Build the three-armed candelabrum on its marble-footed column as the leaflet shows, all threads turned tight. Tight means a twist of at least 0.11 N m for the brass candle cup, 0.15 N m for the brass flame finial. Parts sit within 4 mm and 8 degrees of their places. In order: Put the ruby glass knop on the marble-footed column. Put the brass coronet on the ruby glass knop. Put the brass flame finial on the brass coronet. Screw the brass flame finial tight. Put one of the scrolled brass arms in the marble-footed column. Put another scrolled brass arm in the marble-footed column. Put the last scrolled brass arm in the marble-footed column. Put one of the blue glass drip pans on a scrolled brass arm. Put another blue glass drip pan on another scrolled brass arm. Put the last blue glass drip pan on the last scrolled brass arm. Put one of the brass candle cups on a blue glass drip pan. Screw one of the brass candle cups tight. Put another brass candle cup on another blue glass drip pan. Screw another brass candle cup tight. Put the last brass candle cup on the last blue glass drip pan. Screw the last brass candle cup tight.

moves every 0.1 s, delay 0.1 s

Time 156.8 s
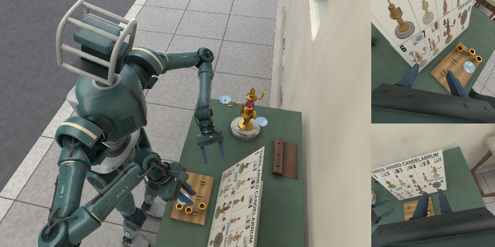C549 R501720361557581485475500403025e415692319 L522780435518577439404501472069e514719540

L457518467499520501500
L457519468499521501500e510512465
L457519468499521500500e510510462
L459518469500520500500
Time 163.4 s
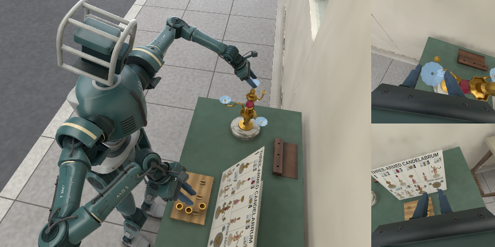C549 R501720361557581485475500403025e415692319 L581751539564576492488500401057e479695575

hold
L508502497
L515504494499500501500
L519506492498500501500
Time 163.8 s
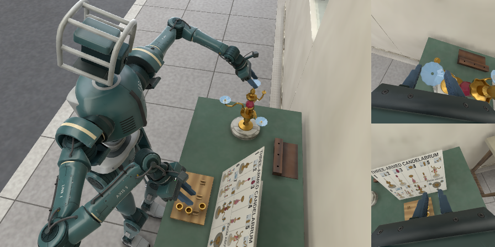C549 R500720361557581485475500403025e415692319 L583752538564577492488499401057e480695574

L521506492498500501500
L520506493498500501500e519502490
L517506494e517500491
L512506495499500500500e513500494
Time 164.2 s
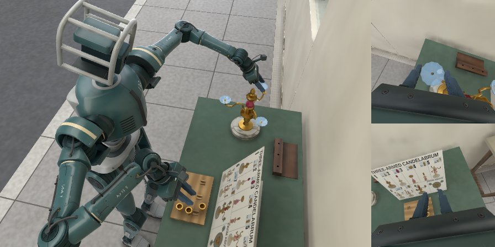C549 R501720361557581485475500403025e415691319 L592754535562577489488496401057e489697570

L508506497
L504503499
hold
hold
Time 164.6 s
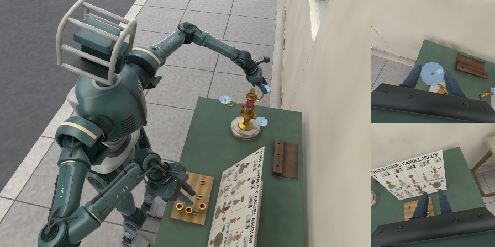C549 R501720361557581485475500403025e415691319 L595757534562577489488495401057e493697568

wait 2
L500502500
L500503500499500499500
L500504500
L500504500
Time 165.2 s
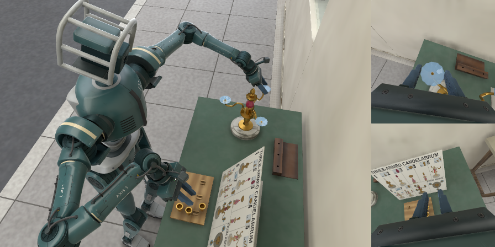C549 R501720361557581485475500403025e415691319 L595758534563577488488495401057e493698568

L500504500
L499505500
L499505500
L500505499
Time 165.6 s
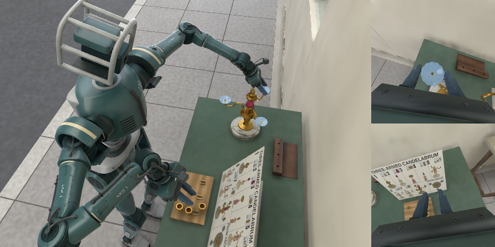C549 R501720361557581485475500403025e415691319 L595760534563577488488495401057e493698568

L500505499
L500504500
L499503500
hold
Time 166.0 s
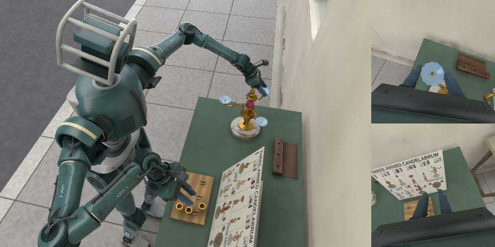C549 R500720361557581485475500403025e415691319 L595761534563576488488495401057e493698567

hold
L500501500500500500517
L499498500
L492487502
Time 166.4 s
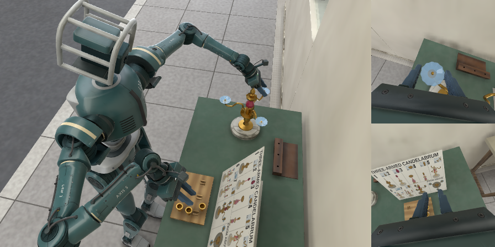C549 R501720361557581485475500403025e415691319 L595761534564576488488495401063e493698567

L485473503500500500479
L486460503501500501500
L492452502501500503500
L497448501501499505500
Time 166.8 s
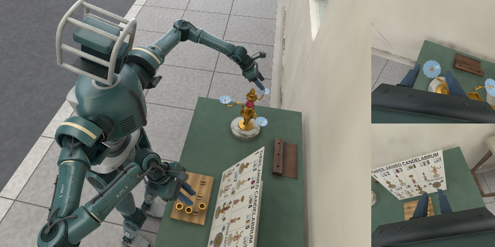C549 R500720361557581485475500403025e415691319 L589745535562578489488495401054e487695571

L499448500501499505500
L499448498500500505500
L498449496501499505500
L493454487501499506500
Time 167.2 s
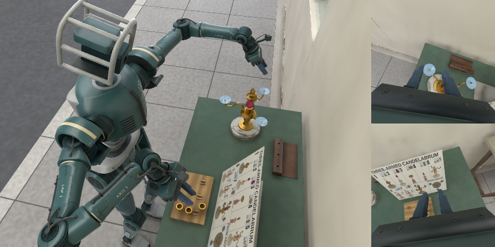C549 R501720361557581485475500403025e415691319 L588722534556582490489496401046e491693569

L486464476501499508500
L480485465501499508500
L477506458501499506500e510495492
L477520457501500505500e507497494
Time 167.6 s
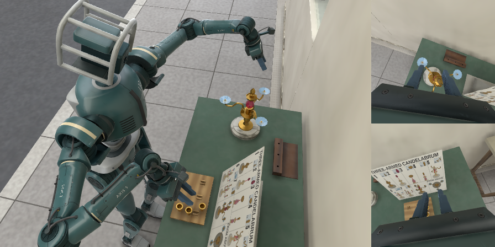C549 R501720361557581485475500403025e415691319 L581713523548587492490496401046e496692566

L477525458501500505500
L477526458501500505500
L477526459500500505500
L477527459500500505500
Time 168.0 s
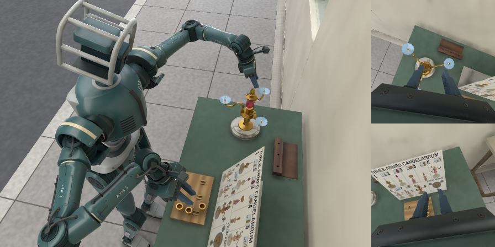C549 R501720361557581485475500403025e415691319 L570725502541591494491497400046e501692561

L477527458500500505500
L477526458501500505500
L477526459501500505500e520502477
L477526459500500505500e520501475
